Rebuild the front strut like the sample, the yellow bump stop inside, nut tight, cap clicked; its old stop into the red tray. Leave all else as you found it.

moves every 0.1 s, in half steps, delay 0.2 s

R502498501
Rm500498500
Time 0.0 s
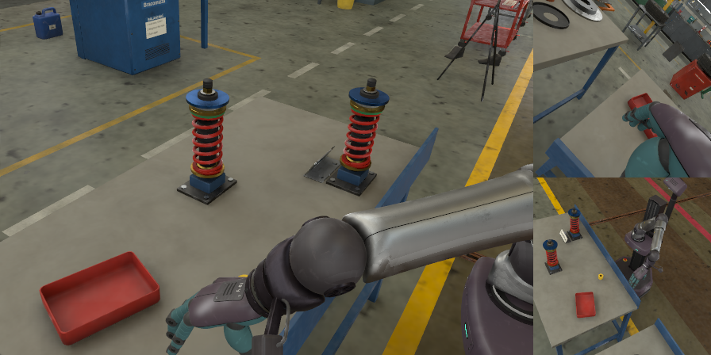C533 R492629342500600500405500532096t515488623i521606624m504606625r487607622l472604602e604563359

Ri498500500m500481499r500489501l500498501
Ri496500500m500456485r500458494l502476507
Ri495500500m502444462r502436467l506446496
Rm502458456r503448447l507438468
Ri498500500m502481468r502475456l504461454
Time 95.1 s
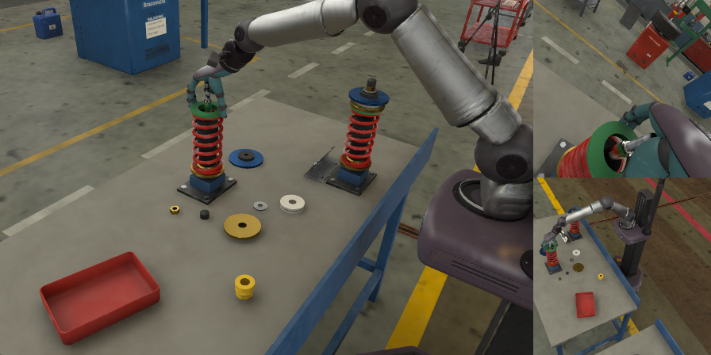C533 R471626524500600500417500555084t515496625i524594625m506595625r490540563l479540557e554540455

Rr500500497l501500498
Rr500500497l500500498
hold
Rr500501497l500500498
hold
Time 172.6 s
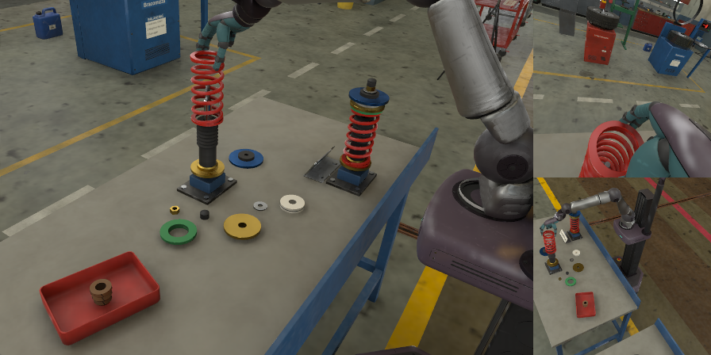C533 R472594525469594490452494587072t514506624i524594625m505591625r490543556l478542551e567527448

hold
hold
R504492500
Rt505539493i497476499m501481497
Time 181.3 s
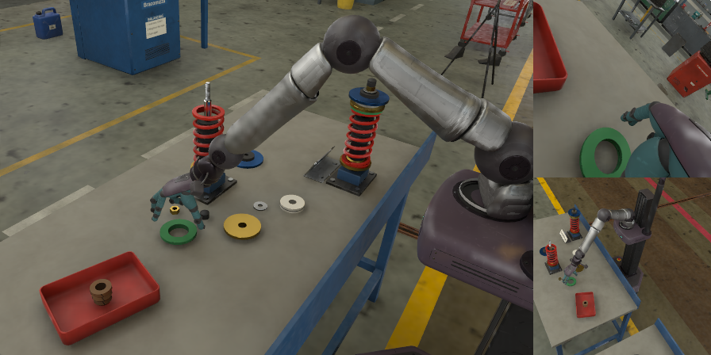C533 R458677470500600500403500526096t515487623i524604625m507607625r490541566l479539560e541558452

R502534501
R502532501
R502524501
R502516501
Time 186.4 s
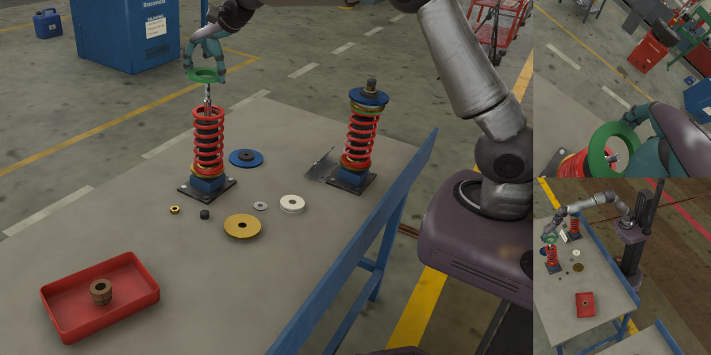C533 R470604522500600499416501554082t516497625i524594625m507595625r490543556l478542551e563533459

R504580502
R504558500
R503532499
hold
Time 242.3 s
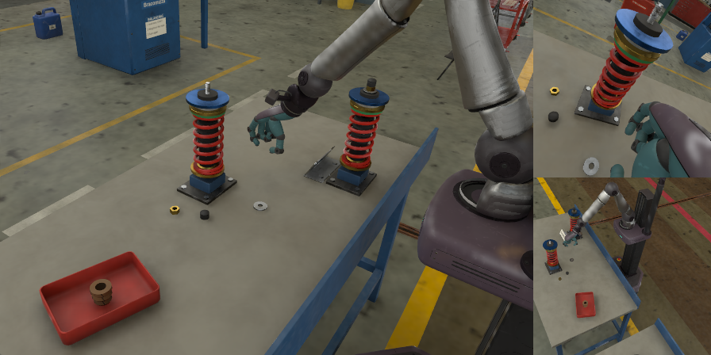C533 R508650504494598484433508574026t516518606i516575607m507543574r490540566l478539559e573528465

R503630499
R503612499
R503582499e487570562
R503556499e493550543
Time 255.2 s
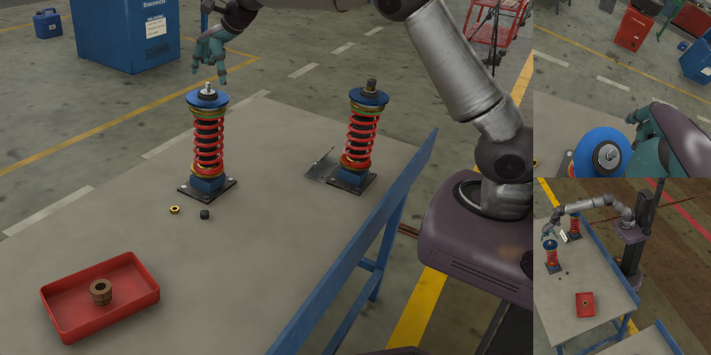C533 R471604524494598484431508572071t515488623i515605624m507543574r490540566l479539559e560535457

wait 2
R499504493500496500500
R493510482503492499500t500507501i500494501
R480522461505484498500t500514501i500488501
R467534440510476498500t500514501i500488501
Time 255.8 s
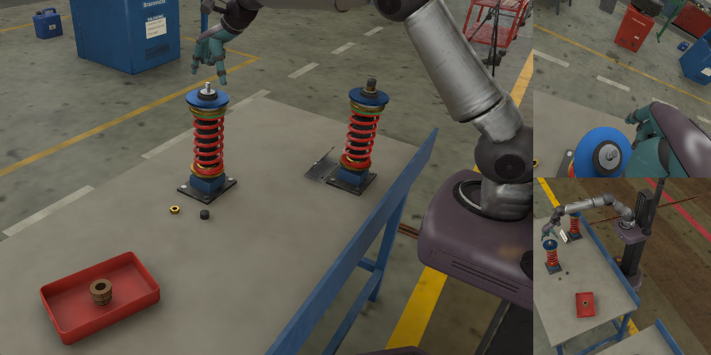C533 R470605523495599484430508571070t515488623i515603625m507543574r490540566l479539559e560535457

R453550417513466499500t500511501i500492499
R443562400516458498500i500491499
R440570392518456499500t500503498i500489500
R438576391518456499500t500508499i500488500
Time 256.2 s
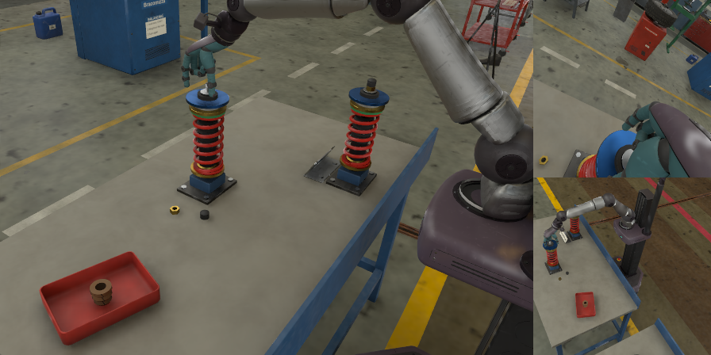C533 R464612513498599489419505559047t515504625i515589625m507543574r490540566l479539559e558536453

R448586404515460500500t500510500i500488500
R458600421513468501500t500511500i500495500
R473616447508478501500t500511500i500495500
R485630470504486502500t500509500i500497500
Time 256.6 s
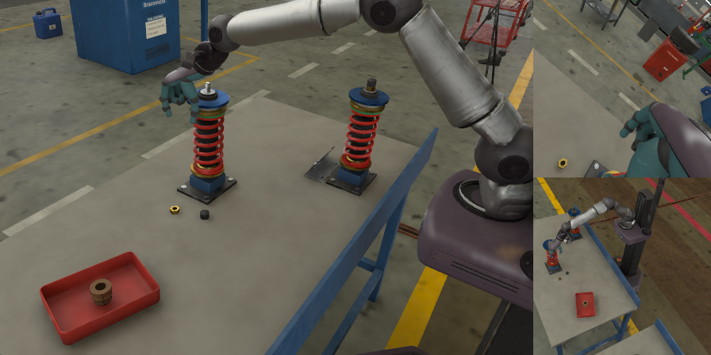C533 R455625497500600498408501540031t515513625i515575625m507543574r490540566l479539559e553540450

R494642484t500500499i501494499r500500499
R498648495t500502500i500498500r500501500
R503650499t500502500i500497500
R503648499t500508499i500494499m500500498r500500498l500501499
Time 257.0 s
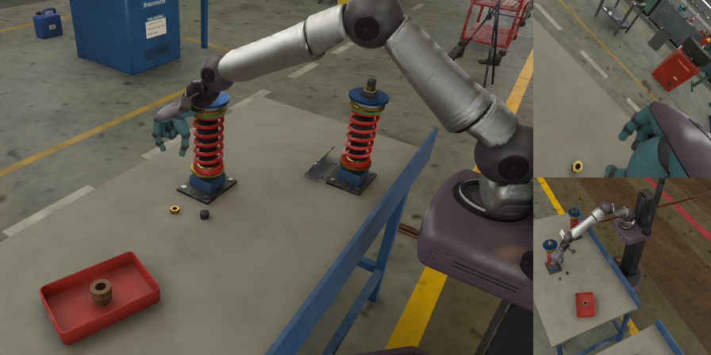C533 R452646493500600500406500534023t515519624i516570625m507543574r490540566l479539559e547549453

R504634500t500501500i500499500m499500500r500499500l500501500
R504616502t499500500i500502500l500500501
R502586501m500500501r500500501
R502558501t500499500
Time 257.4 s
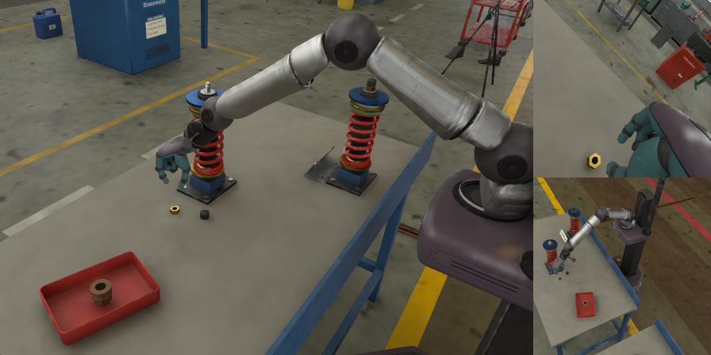C533 R452669493500600500406500534018t515523624i516569625m506543574r490540566l478539559e542561458

R503532499
hold
hold
hold
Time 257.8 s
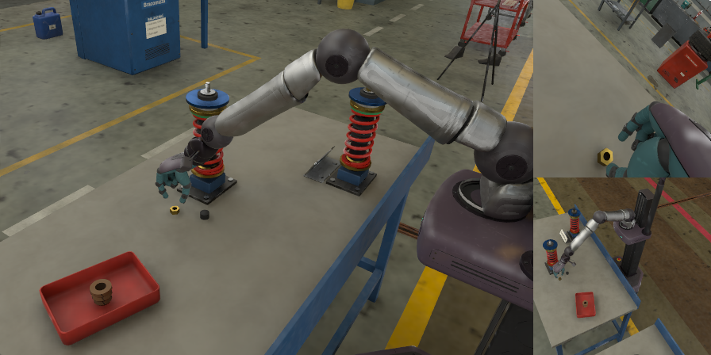C533 R452676493500600500406500534020t515522624i515571625m507543574r490540566l478539560e540566460

hold
R502504501
R502512501
R502524501
R504532502
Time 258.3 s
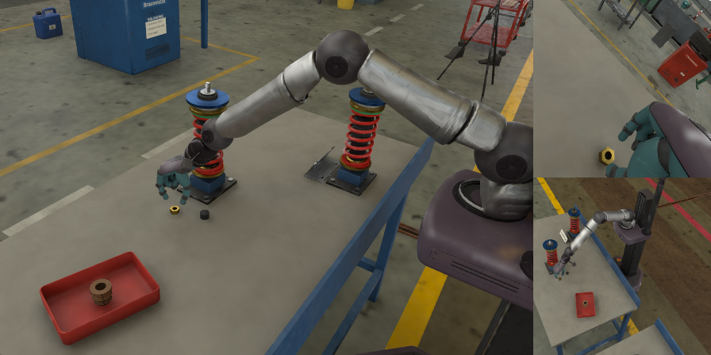C533 R452677493500600500406500534020t515522624i515571625m507543574r490540566l478539560e540567460

R504536502
R504534502
R502524501
R502516501
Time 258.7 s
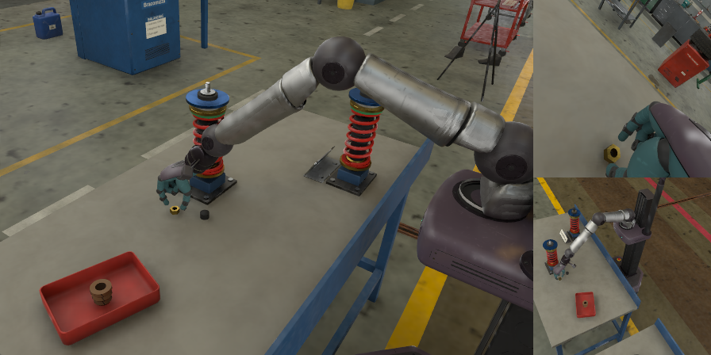C533 R452683493500600500406500534020t515522624i515571625m507543574r490540566l478539560e539571461

hold
hold
hold
Rt500505500i500495500
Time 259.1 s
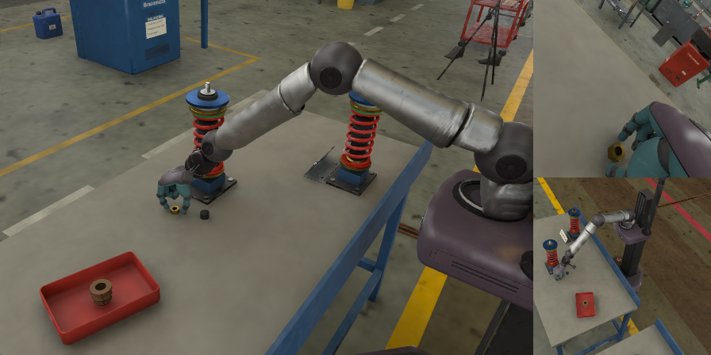C533 R452685493500600500406500534020t515522624i515571625m507543574r490540566l478539560e539572461

Rt500512500i500489500
hold
Rt500501500i500499500
Rt501503498i501496498m500500499r500500499l501500499
Rt501508497i501491497m500500497r500500497l501500497
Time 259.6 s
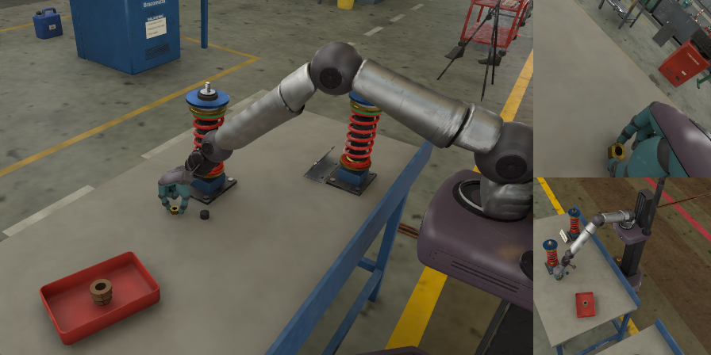C533 R452685493500600500406500534009t515530625i515564626m507543574r490540566l478539560e539572461

Rt501510497i501490497
Rm500500497r500500497l501500497
Rt500510498m500500497r500500497l501500497
Rm500500497
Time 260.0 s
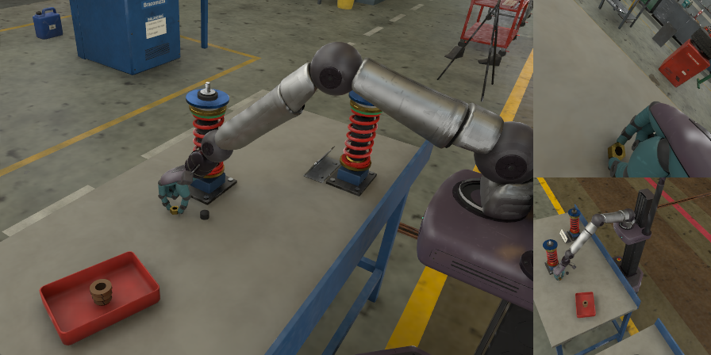C533 R452685493500600500406500534008t515530624i515562625m507544571r490540563l479539557e539572461

Rm500500497r500500497l500500498
Rm500500497r500500497l500500498
hold
Rt501510497m500500497r500501498l500501498
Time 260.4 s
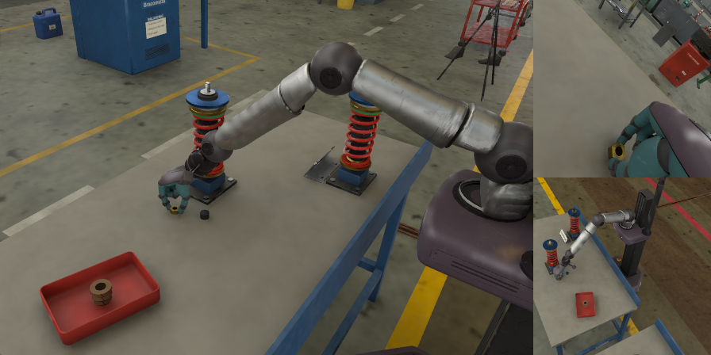C533 R452685493500600500406500534008t515530624i515563625m507544568r490540560l479539554e539572461

R503488499
R503476499
R503452499m500501498r499501499l500501499
R502426501
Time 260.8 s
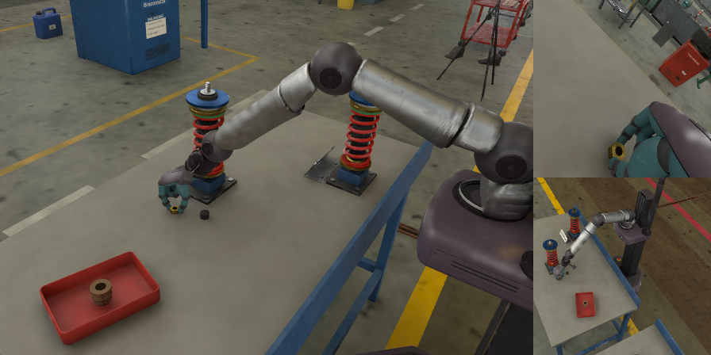C533 R452684493500600500406500534008t515531624i515563625m507544565r491540558l479540552e539571461

R502398501e516434472
R504374502t501509498r500501499l500501499e521422466
R504360502e528416464
R502352501e532418466
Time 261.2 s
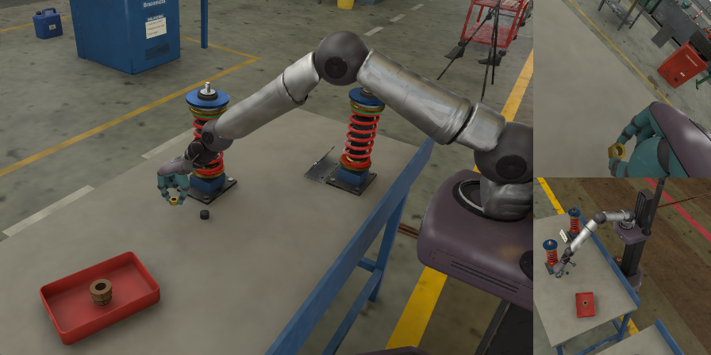C533 R452673493500600500406500534008t515531624i515563625m507545563r490541557l478541552e541562458

R502350501r500502499e536422467
R504350502e537428470
R504350500e537434470
R504350500500502500500e537442474
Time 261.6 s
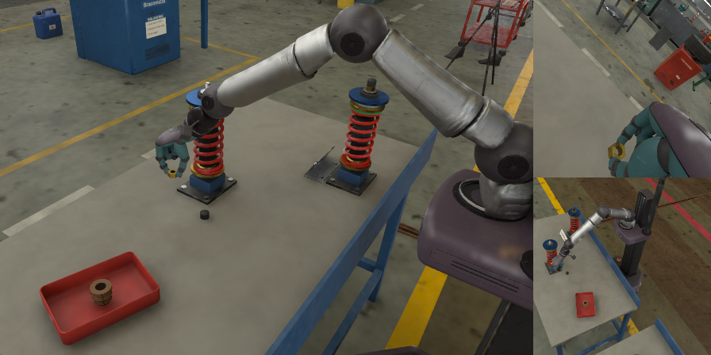C533 R452650493500600500406500534008t515530624i515563625m507545563r490543556l478542551e547549453

R508354508e535448478
R511360515500504500500e535454484
R523374534500508500500
R534392554500512500500
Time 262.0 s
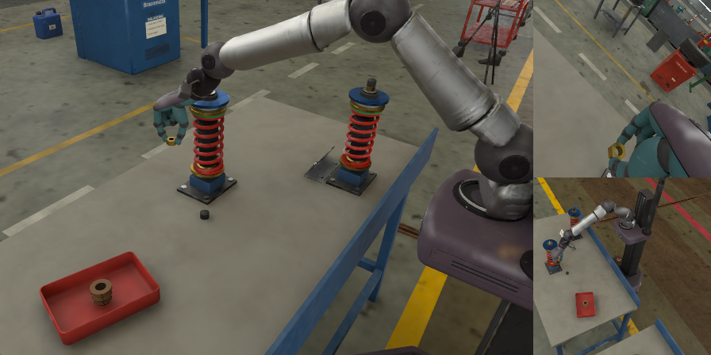C533 R453628494500600500406500535008t515530624i515563625m507545563r490543556l478542551e553540449

R549412579500516500500
R559428597500520500500
R567442609500522500500
R568454610500522500500
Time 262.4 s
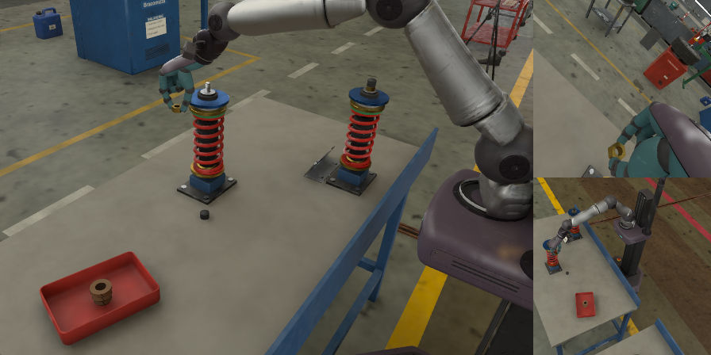C533 R457611502500600500409500541008t515530624i515563625m507545563r490543556l478542551e558534450

R561464598500520500500
R551476580500518500500
R536488554
R523498534500508500500
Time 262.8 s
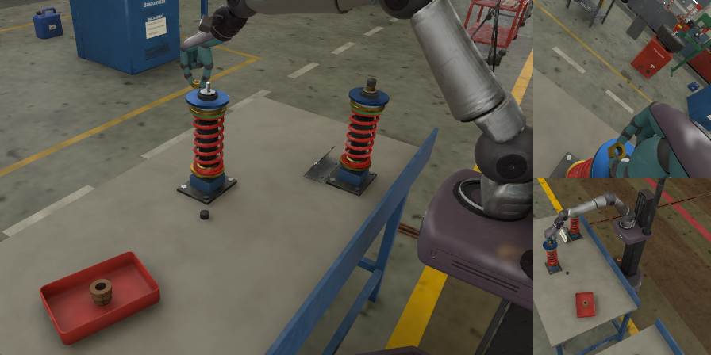C533 R467604518500600500414500551008t515530624i515563625m507545563r490543556l478542551e562533455

R513502516
hold
hold
hold
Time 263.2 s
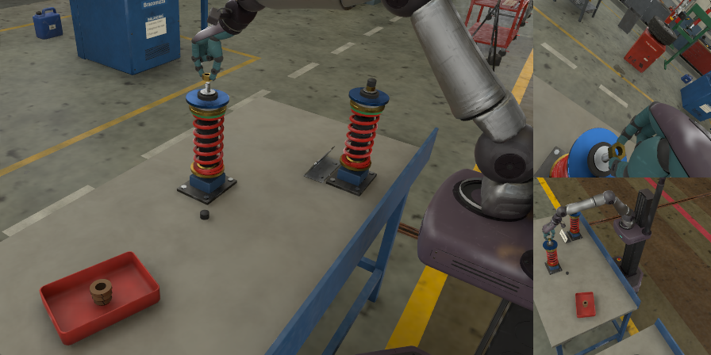C533 R470603524500600500416500555008t515530624i515563625m507545563r490543556l478542551e562533456

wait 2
R503502499
R503506499
R503510499
R502512501
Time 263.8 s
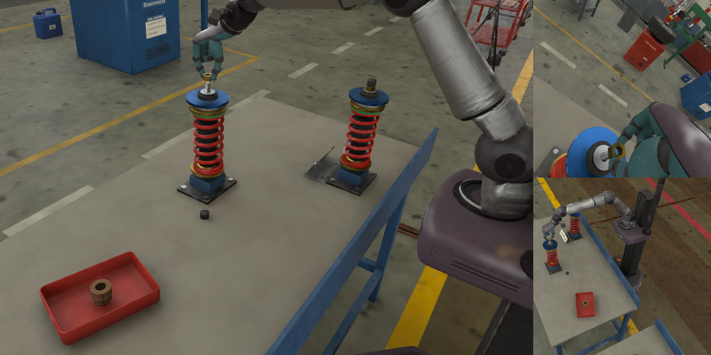C533 R471604524500600500417500555008t515530624i515563625m507545563r490543556l478542551e562533456

R504512502
R504512502
R504512500
R503512499
